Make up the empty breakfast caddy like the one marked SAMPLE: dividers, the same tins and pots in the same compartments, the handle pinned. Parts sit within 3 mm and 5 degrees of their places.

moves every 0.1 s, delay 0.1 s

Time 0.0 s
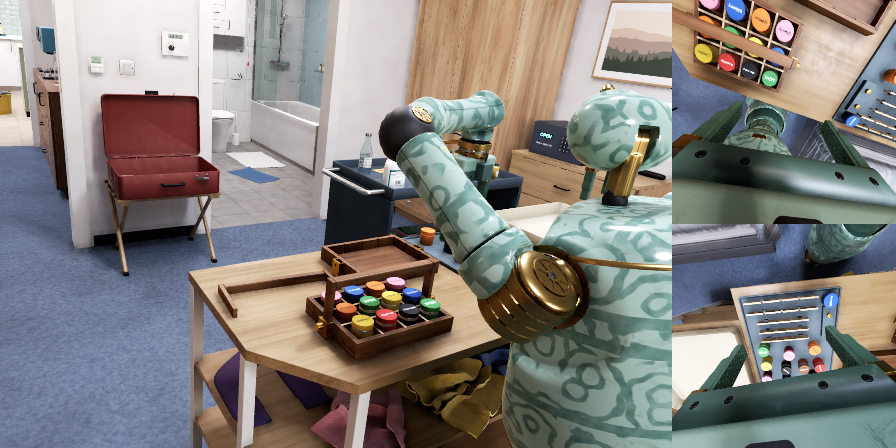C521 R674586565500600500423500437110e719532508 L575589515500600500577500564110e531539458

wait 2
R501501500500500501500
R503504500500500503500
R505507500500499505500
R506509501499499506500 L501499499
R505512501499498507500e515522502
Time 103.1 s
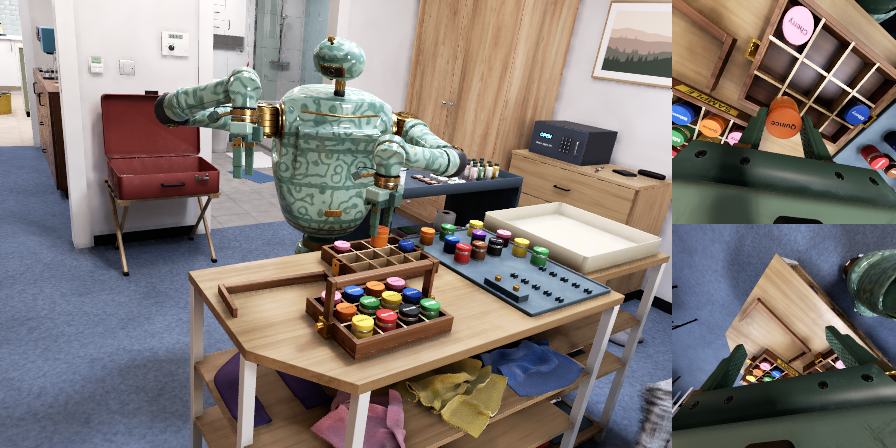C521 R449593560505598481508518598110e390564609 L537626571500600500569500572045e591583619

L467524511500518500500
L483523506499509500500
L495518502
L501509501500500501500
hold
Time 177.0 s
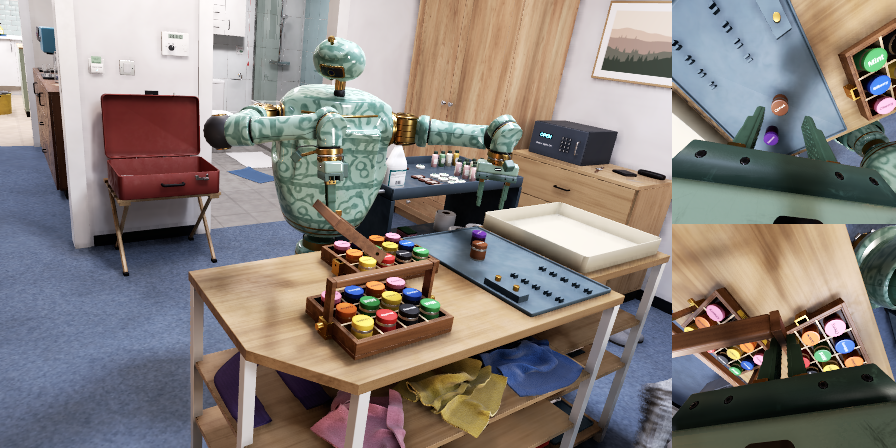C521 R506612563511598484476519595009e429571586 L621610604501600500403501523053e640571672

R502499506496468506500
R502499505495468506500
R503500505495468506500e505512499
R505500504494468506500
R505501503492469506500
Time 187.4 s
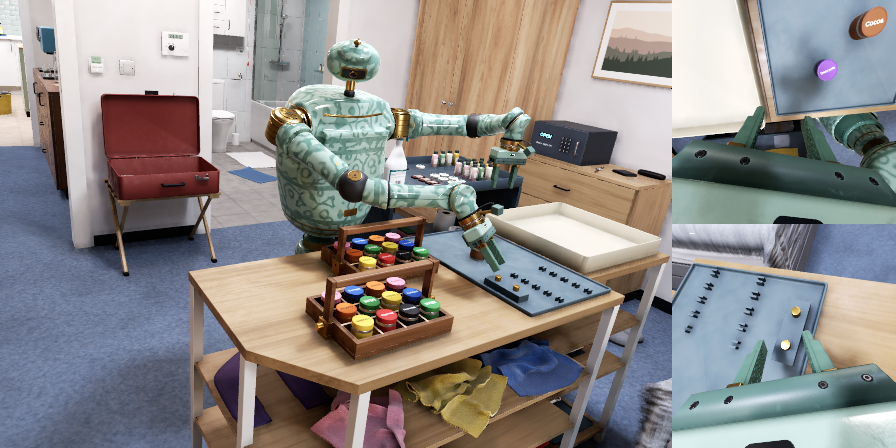C521 R625643568558574466449500414050e521601594 L648610664501600500402501479053e636571733

R503516500
R501511500
R500506500501500500480
R499502500
R499501500
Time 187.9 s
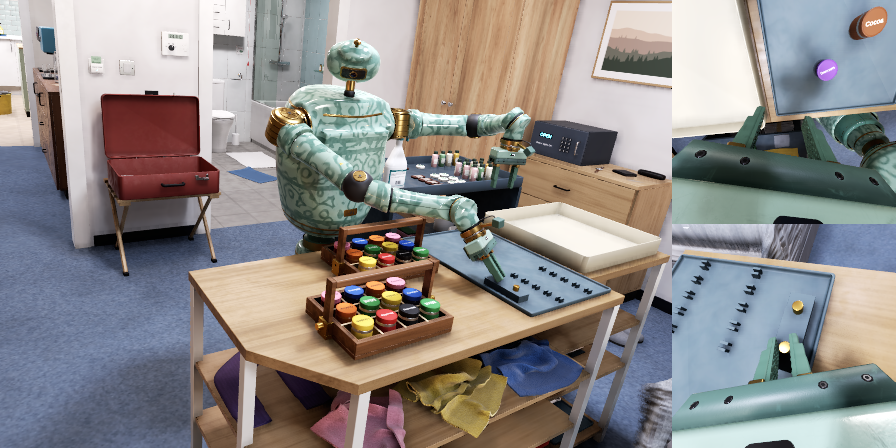C521 R627651567558574466449500414015e524602598 L648610664501600500402501479053e636571733

hold
R499499500 L500500499500501500500
R499489500 L501502490502507499500
R498476500 L503504480505514498500
R497461499500501500500 L505507469508522498500
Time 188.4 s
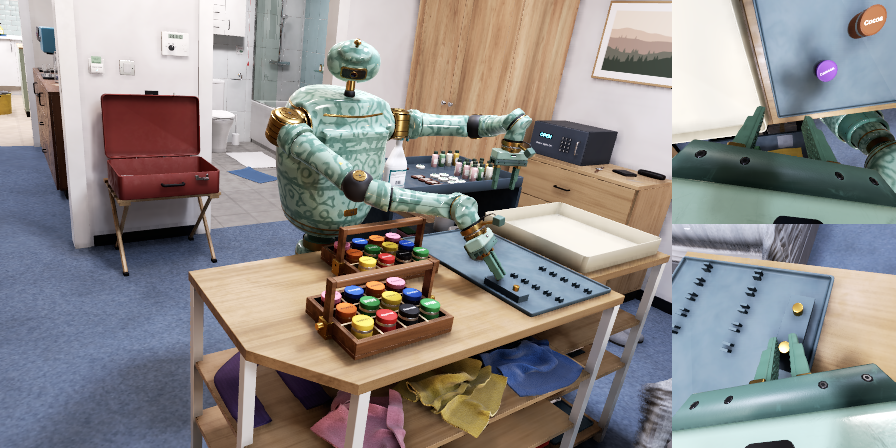C521 R627648567558574466449500414014e524602598 L649611661501600502401502486053e637572730

R492453496502504502500 L507509462510527497500
R475456487507511505500 L508510458511530496500
R458466478512518509500 L508509456511531496500
R445480470515523512500 L507509455511531495500
R440490469516525513500 L505509456510531494497
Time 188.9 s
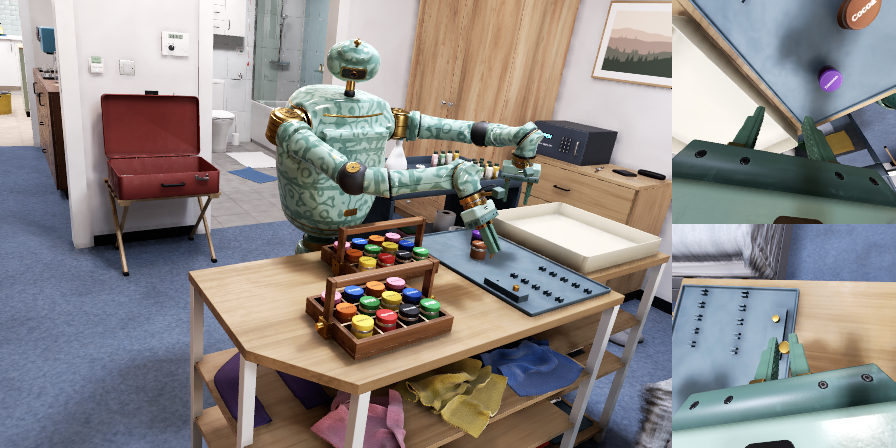C521 R615628560544583466433504425014e520595590 L654616640511598519408503538053e636573702

R438495470518526513500 L503510456509532492500e479513453
R438495474519527512500 L501509456507532491500e478514459
R437496480520527509500 L499509456506531490500
R437497486521527507500 L497509456505531490500
R438499492522527505500 L494509456504531489500
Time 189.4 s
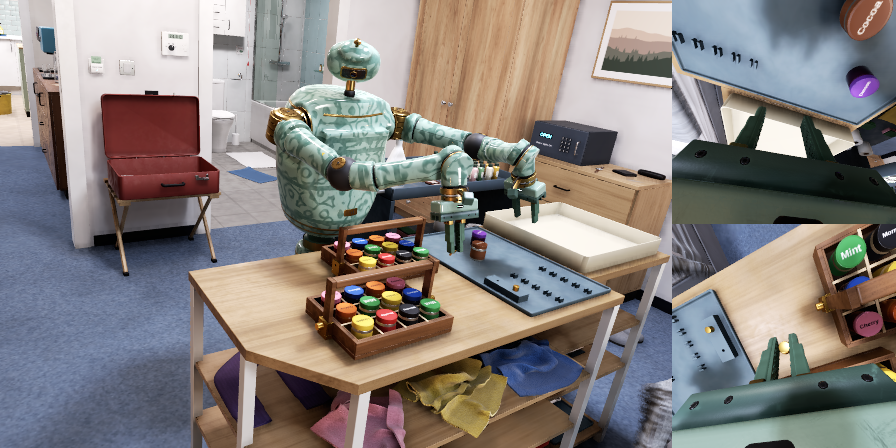C521 R582625545512598484406506468014e512590581 L657621616537591521444503583050e625580677

R440499497522527504500 L492508456503531488500
R440500501522527501500e453502478 L489508456502532488500
R440500506523526499500 L487508455501532488500
R440501511523526496500 L483508454499532488500
R441501515523527494500 L480508455497532488500
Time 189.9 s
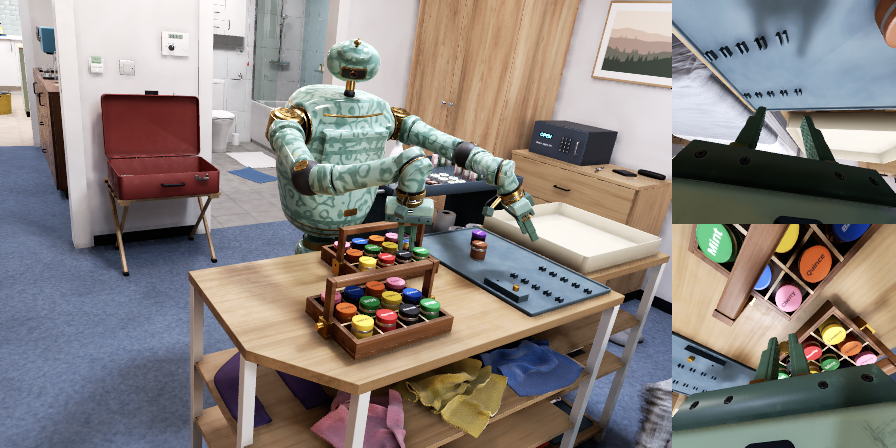C521 R551625543510598519402506519014e489592570 L652626592560580498499503600050e616587665

R443502521522527492500 L477507456496532488500
R445503525521526490500 L474507456495532489500
R445503528519526488500 L471508456494532489500
R447502529518525487500e413510533 L470510457493532490500e497505499
R453501527516522488500 L472514462494529491500e496506498
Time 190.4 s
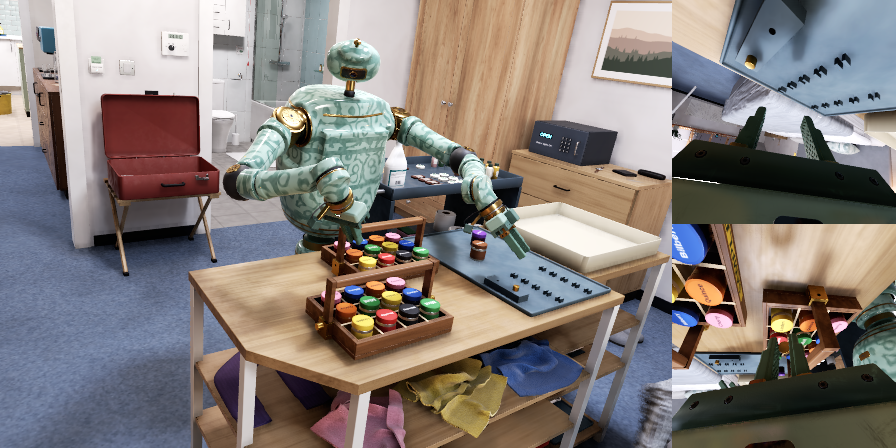C521 R521627554541582540425506565014e446600571 L640631567563565457555502583050e612591663

R461501522514519490500 L477518469495524492500e493508497
R472501515510514493500 L486519481496515495500
R482500510506509495500 L494516492498507498500
R491500506 L498510498
R498499502501501499500
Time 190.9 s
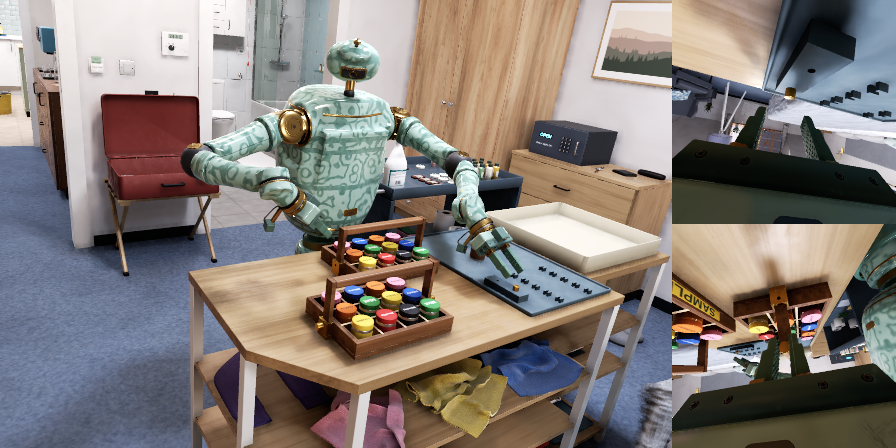C521 R504628562563567540446501584014e414592586 L632640556553556436577499564050e609595661

hold
R500500500
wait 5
L501499501
hold
hold
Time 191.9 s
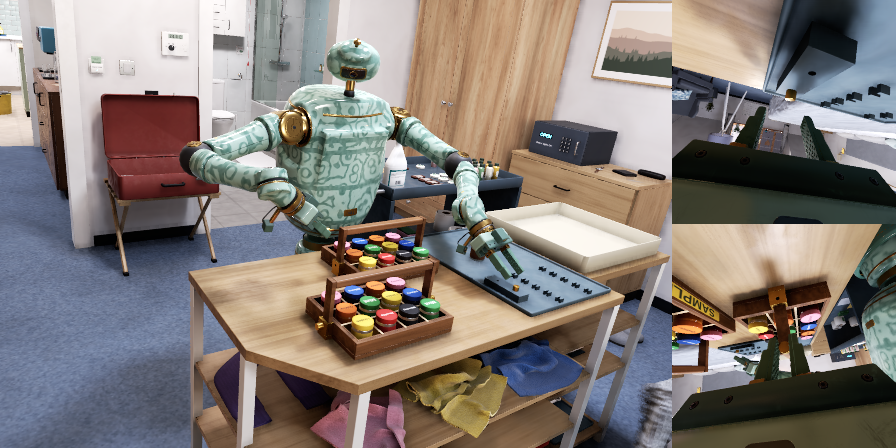C521 R504628562563567540446501584014e413591586 L632640555553556436577499564050e609595661

L500499501
hold
L501501500
L505508496
L508515492500500501479
L507519493
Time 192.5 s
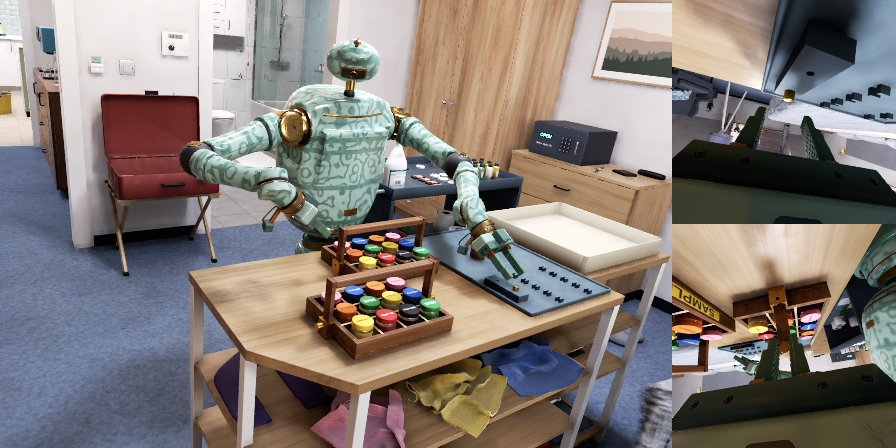C521 R504628562563567540446501584014e414591586 L633642555553556436577500564050e608596660

L504518497
L501513500
L500507500499501500480
hold
L500504501
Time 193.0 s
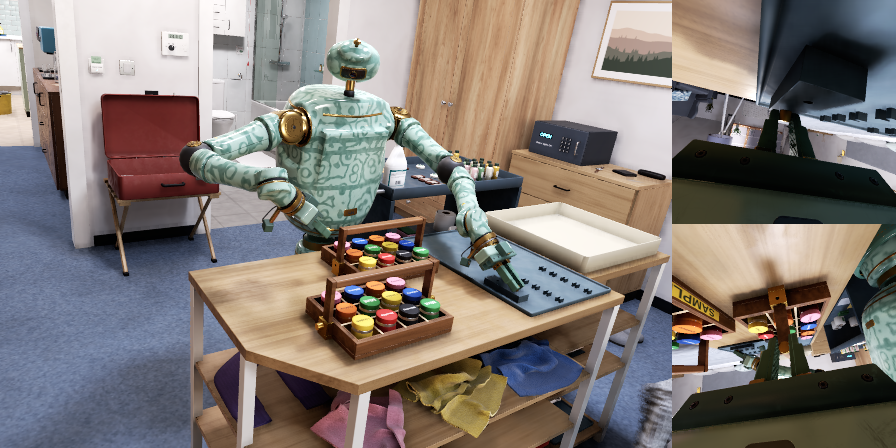C521 R504628562563567540446501584014e414591586 L636649553552555435578500563015e602599658

hold
L500502501
L500493501
L500481502501499501500
L500467509503496503500
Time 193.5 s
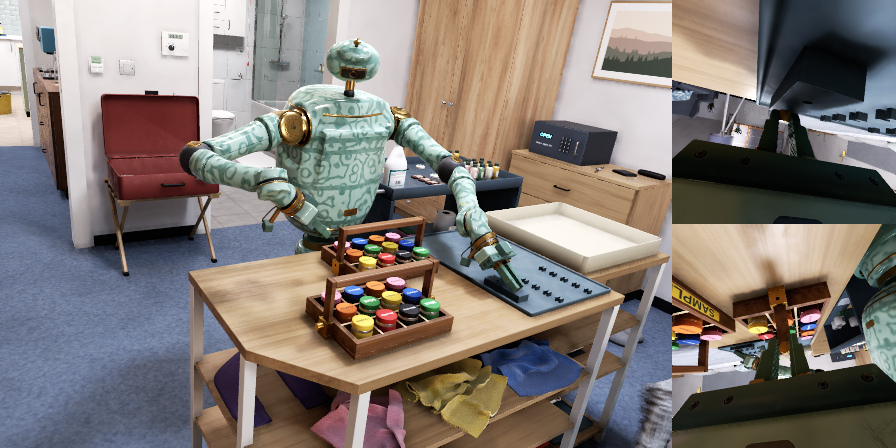C521 R504628562563567540446501584014e414591586 L635648553552556435578501563015e603598658

L500462519506492507500
L500470533510486513500
L499483544514481517500
L496492549515479519500e513487507
L494496550515478520500e511488507
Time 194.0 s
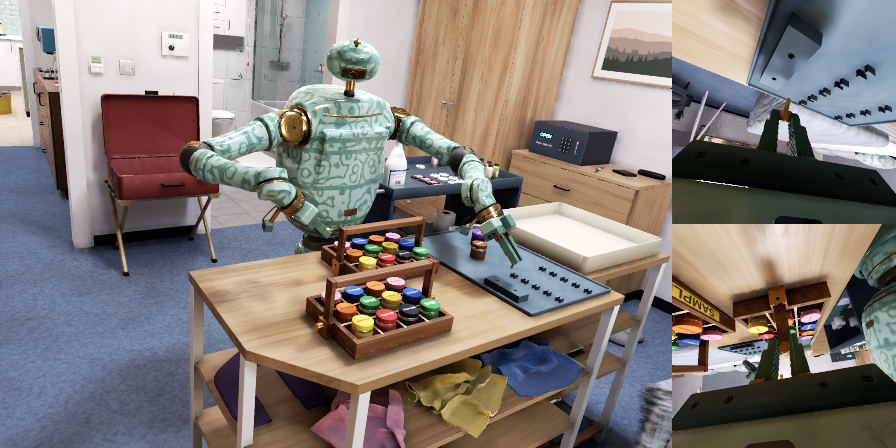C521 R504628562563567540446501584014e414591586 L635634566551572454563504577015e613590663

L490498548514478521500e509491506
L486498545513478522500e508492507
L481498542510478523500
L477497540508478524500
L473497537506478525500
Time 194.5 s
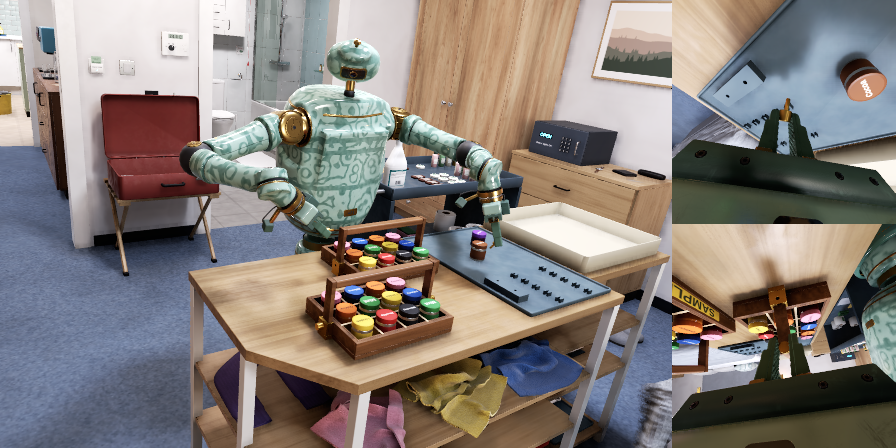C521 R504628562563567540446501584014e413591586 L627632590529595487527505596015e619586669

L470496533505478525500
L466495530503478526500
L463494527500478526500
L459494523497478525500
L457494520496478525500
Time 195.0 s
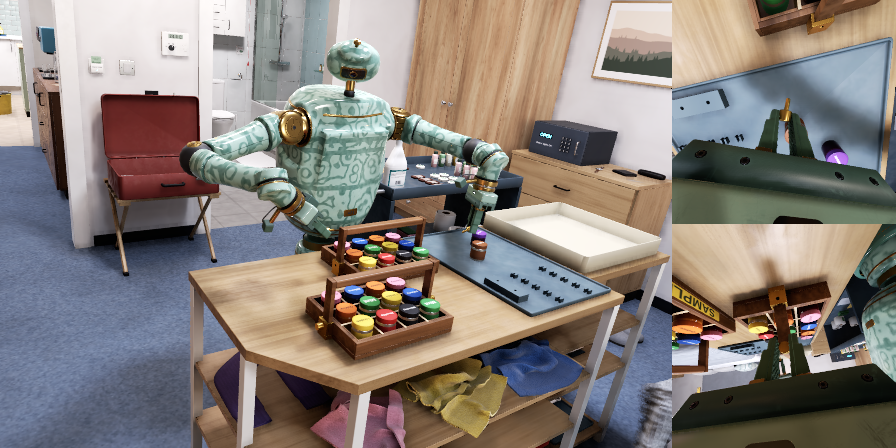C521 R504628562563567540446501584014e413591586 L610630606486599494485504599015e627586680

L457493518495479524500
L460493515495481522500
L469494511496486517500
L479496508497490512500
L489498504
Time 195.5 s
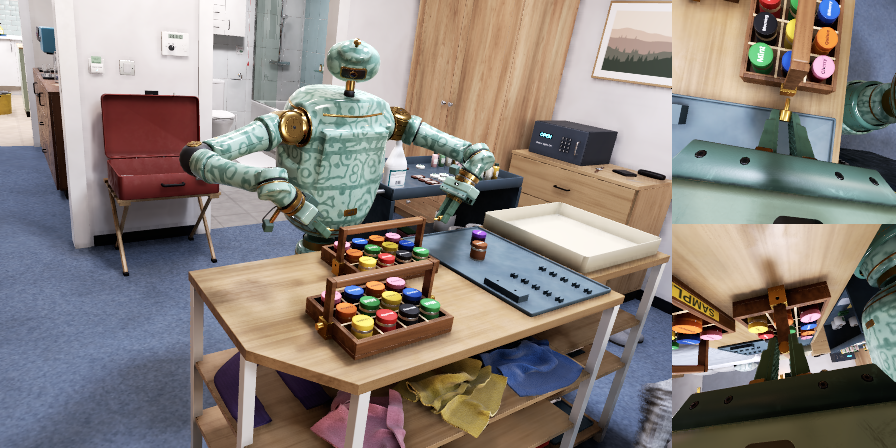C521 R504628562563567540446501584014e413591586 L589627614456586474451501587015e632594696

L497499501499498502500
hold
L500500501
hold
hold
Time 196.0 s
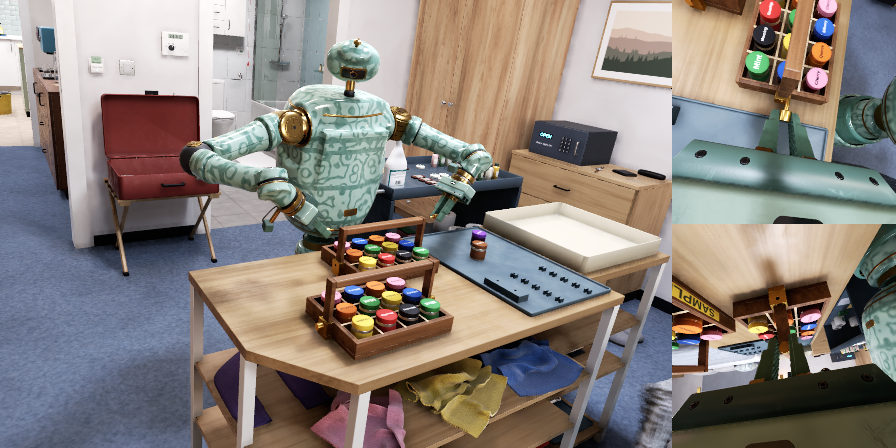C521 R504628562563567540446501584014e414591586 L586627615453583470446500584015e632596699

hold
hold
hold
L499500500
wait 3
R500509501501500500500 L499509500
R499521501 L499519500
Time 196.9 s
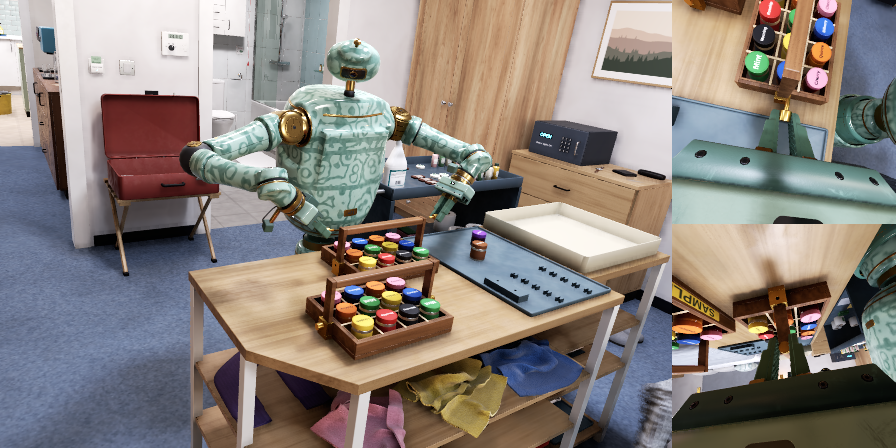C521 R504628562563567540446501584014e414591586 L586627615453583470446500584015e632596699

R499532501501501500500 L498530499
R499538500 L498535500
R500540500500501501500 L498536501
R500537500 L499534500
R500529500 L500526500
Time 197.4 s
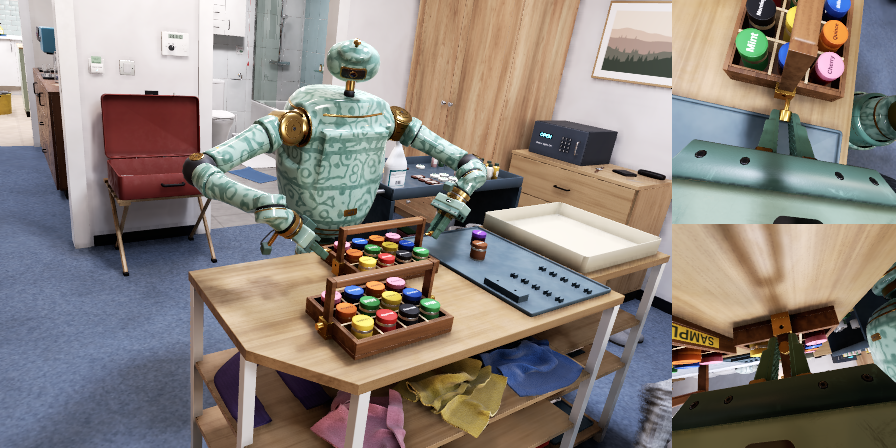C521 R504645562563566541447499585014e415600588 L585643614452583470446500584015e630605700

R499521501500500500500 L500518501
R499512501 L500510501
R500506500 L499505501
L500502500
R500500500
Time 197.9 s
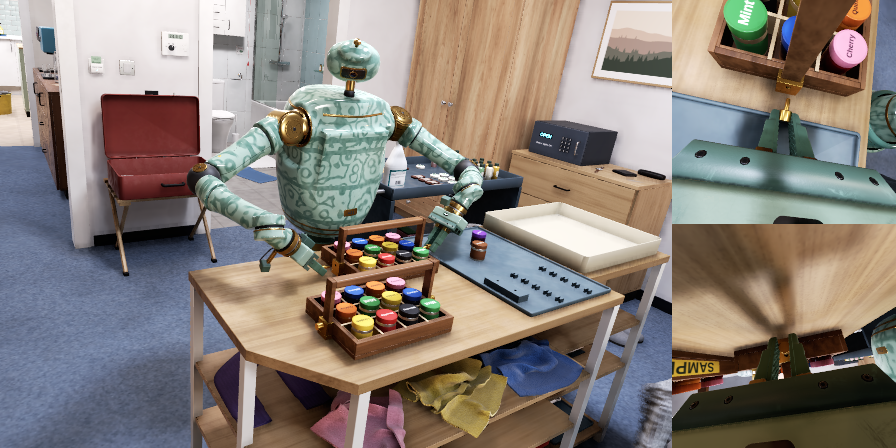C521 R503655562563566541447499585014e417606589 L585652614453583470446500584015e627609701

hold
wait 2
R501499501 L499500500
R503498501 L497500499
R505497502 L496500498
R505497502499500500500 L496499497
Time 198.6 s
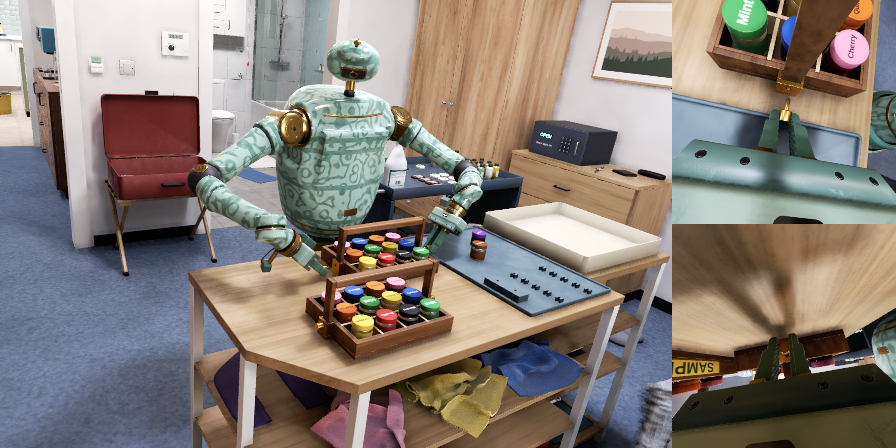C521 R504655562563566541447499585014e418607589 L585653614453583470446500584015e627610701

R505497501 L496499497
R505497501 L496500497500500499500
R504499502 L496501497
R504500502 L496501498
R503500502 L497500499
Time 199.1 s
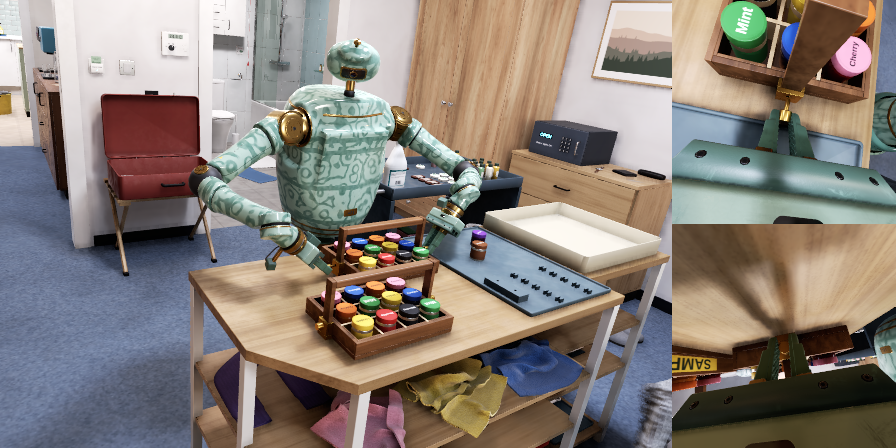C521 R507654563563567540447500585014e419607589 L583653612453583470446500584015e626610698

R502499501 L498499500
L498498501
R500498500 L499498500
R500498501
L499499499
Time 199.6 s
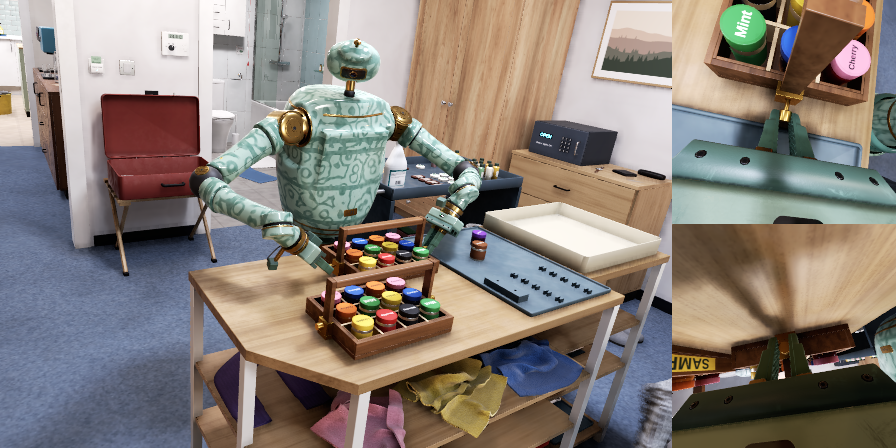C521 R508654563563567540446499584014e419608589 L582653611454583470446501584015e626610698

R499500502
L500500500
R500501501
L499501500
R502500501 L498500500
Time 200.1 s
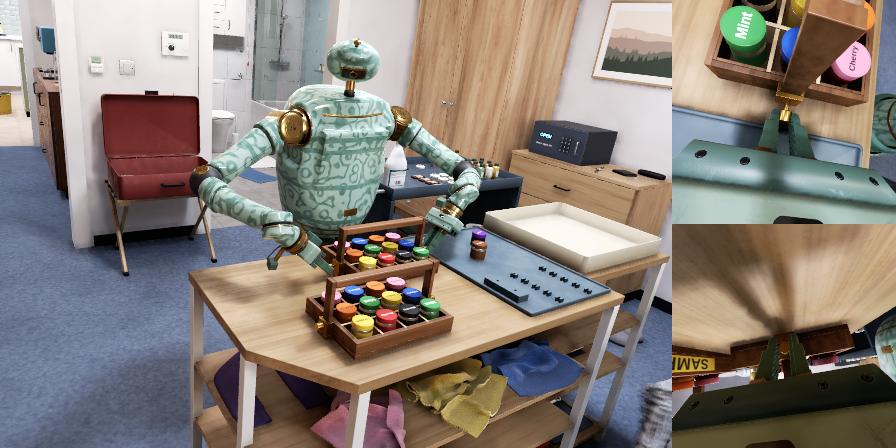C521 R508654564563567540447500585014e419608589 L582653611453583470446501584015e626610697

R502499501 L497499500
R502499501
R502499501 L498499500
L498499500
R501499502 L498499499
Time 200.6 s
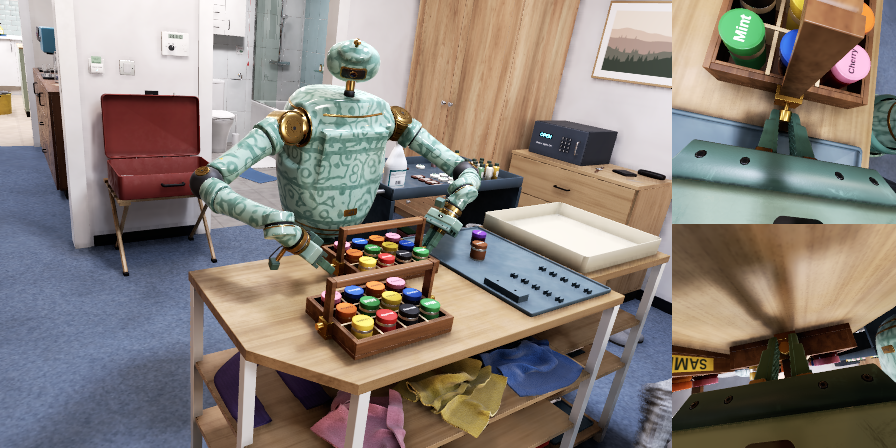C521 R509654564563567540447499585014e420608589 L581653611454583470446501584015e626610697

R501499503 L498499498
R503499502 L497500498
R504499502 L496500499
R505500503 L495499498
R504499503 L495499498
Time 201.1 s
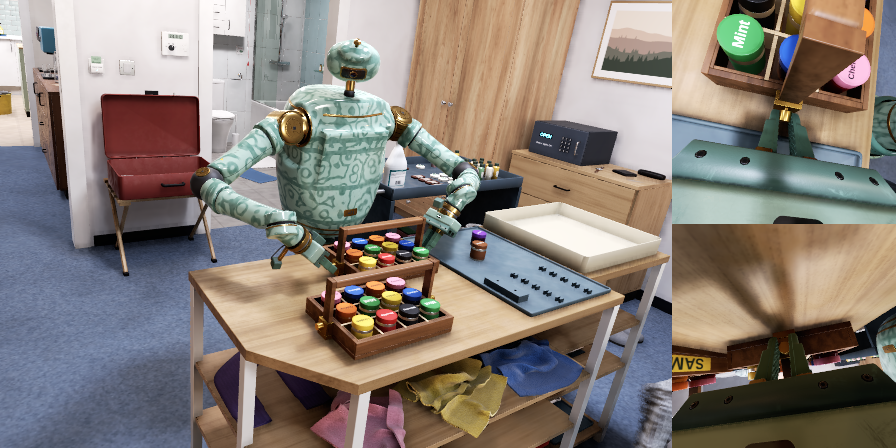C521 R510654565563567540447500585014e420609589 L580653610453583470446500584015e625610696

R502499502
hold
hold
R502499501500500499511 L498500499500500501511
hold
hold
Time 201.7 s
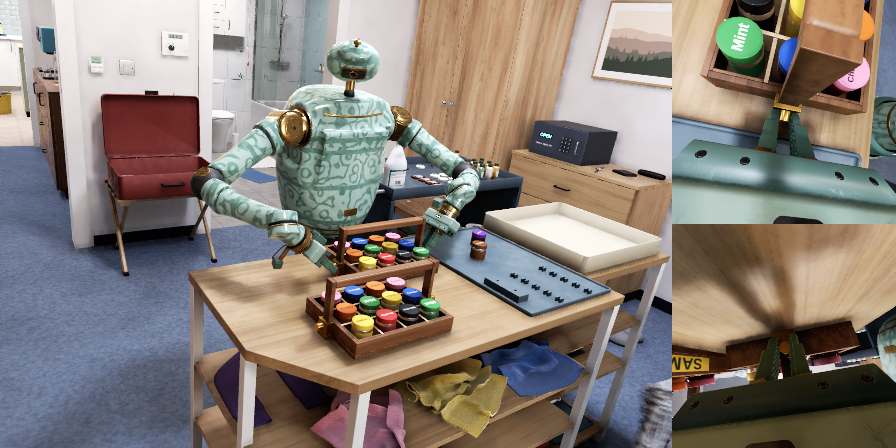C521 R511654566563567539447500585024e420609589 L579653609453583470446500584025e625610695

L497499500
R499497501 L499496501
R492491497 L504488503
R486481492 L510479506
R484467491 L514469509
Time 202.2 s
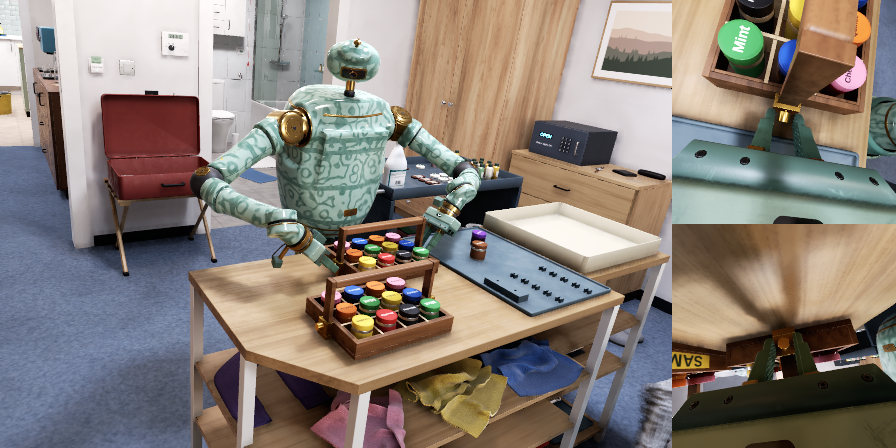C521 R510652565563567540447500585025e419607589 L580651610453583470446500584026e626609695

R486455494500500500540 L515461509
R490445497500500500540 L512451507
R495442499500499500537 L507446505500500500540
R498446500 L503450502500500500540
R499455500 L501459500500500500540
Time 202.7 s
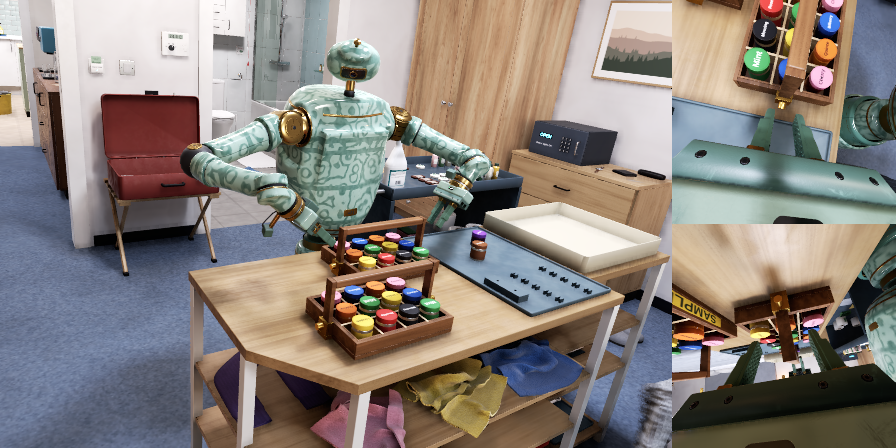C521 R504628561563567539447500585074e414591586 L586628614453583469446501584040e632596698

R499468500501500500500 L500470500
R500480501 L500481500
R500491501500500500500 L500491500
hold
hold
